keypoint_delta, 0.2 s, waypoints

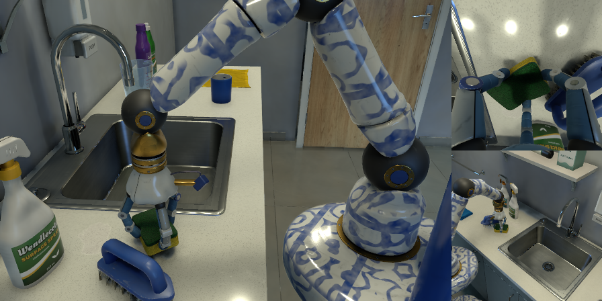R -135 495 578, -1 100 0, -51 0 -86, 58, tips 0 -41 147, 30 17 147, -31 18 147. Camera 1450, 0 48 88, 100 0 0

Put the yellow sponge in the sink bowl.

R489468574496499485504499516t500503499i497498499m504497499
